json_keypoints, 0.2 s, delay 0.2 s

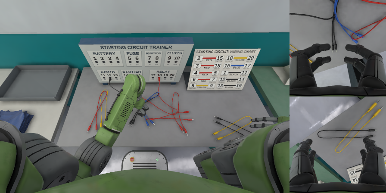R 253 -648 977, 6 -3 -100, 49 87 1, 126, tips 18 -74 147, 18 74 147, -18 74 147, -18 -74 147. L 383 41 934, -6 3 -100, -47 -88 0, 33, tips 18 25 131, 18 -25 131, -18 -24 131, -18 24 130. Base. Head 0 60. Camera 99 -12 1596, 50 1 -87, 0 -100 -1
{"right": {"points": [245.4, -644.5, 1096.3, 217.3, -711.6, 976.1, 288.4, -584.0, 977.1], "thumb": [18.4, -73.9, 146.7], "index": [18.4, 73.7, 146.7], "middle": [-18.4, 73.7, 146.7], "ring": [-18.4, -73.7, 146.7]}, "left": {"points": [390.3, 37.7, 1053.5, 370.3, 17.8, 933.9, 395.2, 64.8, 933.7], "thumb": [18.2, 24.6, 130.5], "index": [18.4, -24.5, 130.8], "middle": [-18.4, -24.4, 130.7], "ring": [-18.4, 24.4, 130.5]}, "base": [0.0, 0.0, 0.000], "head": [0.000, 1.047]}

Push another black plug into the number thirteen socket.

{"right": {"points": [245.4, -637.0, 1101.5, 217.3, -705.0, 981.8, 288.5, -577.5, 981.7], "index": [18.4, 73.6, 146.7], "middle": [-18.4, 73.6, 146.7], "ring": [-18.4, -73.6, 146.7]}, "left": {"points": [390.2, 44.7, 1053.1, 370.3, 23.9, 933.7, 395.0, 70.6, 933.1], "thumb": [18.2, 24.1, 130.5], "index": [18.4, -24.6, 130.1], "middle": [-18.4, -24.4, 130.6], "ring": [-18.4, 24.4, 130.4]}, "base": [-1.9, 47.7, 0.000], "head": [0.001, 1.047]}
